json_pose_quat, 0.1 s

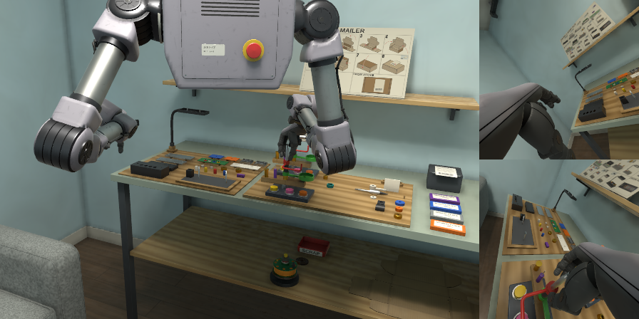R 404 -263 938, -5 8 -100, 94 33 -2, 31, tips 15 24 124, 23 71 126, 5 70 125, -11 40 66, -27 37 60. L 339 310 1030, 50 0 -86, -86 0 -50, 96, tips 15 12 123, 26 -105 124, 5 -106 125, -16 -106 122, -40 -102 103. Base. Camera -1011 89 1377, 95 -12 -30, -12 -99 2
{"right": {"position": [0.404, -0.263, 0.938], "rotation": [0.046, -0.580, -0.813, -0.019], "gripper": 0.031, "thumb": [0.015, 0.024, 0.124], "index": [0.023, 0.071, 0.126], "middle": [0.005, 0.070, 0.125], "ring": [-0.011, 0.040, 0.066], "little": [-0.027, 0.037, 0.060]}, "left": {"position": [0.339, 0.310, 1.030], "rotation": [0.185, -0.682, 0.683, -0.183], "gripper": 0.096, "thumb": [0.015, 0.012, 0.123], "index": [0.026, -0.105, 0.124], "middle": [0.005, -0.106, 0.125], "ring": [-0.016, -0.106, 0.122], "little": [-0.040, -0.102, 0.103]}, "base": [0.000, 0.000, 0.000]}

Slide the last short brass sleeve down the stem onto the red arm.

{"right": {"position": [0.415, -0.291, 0.954], "rotation": [0.044, -0.602, -0.797, -0.022], "index": [0.023, 0.069, 0.125], "little": [-0.027, 0.038, 0.059]}}
